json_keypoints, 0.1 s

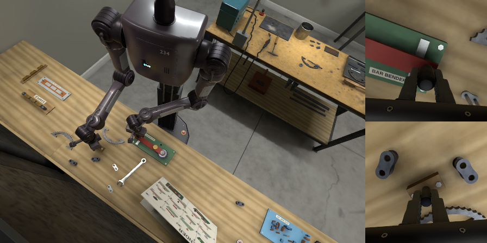R 424 -282 849, 0 0 -100, -61 -79 0, 14. L 286 -78 858, 0 -1 -100, 0 -100 1, 23. Base. Camera 623 194 1967, -43 -3 -90, -30 95 11
{"right": {"points": [424.1, -282.0, 969.1, 434.6, -268.0, 849.1, 413.7, -295.3, 849.0]}, "left": {"points": [286.3, -77.4, 977.7, 285.9, -99.9, 857.9, 285.7, -56.5, 857.6]}, "base": [0.0, 0.0, 0.000]}

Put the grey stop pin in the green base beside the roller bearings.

{"right": {"points": [424.3, -282.1, 969.0, 432.7, -271.0, 849.0, 416.2, -292.5, 848.9]}, "left": {"points": [288.1, -79.2, 977.1, 288.1, -96.7, 857.1, 287.9, -61.8, 857.1]}, "base": [0.2, 0.0, 0.000]}
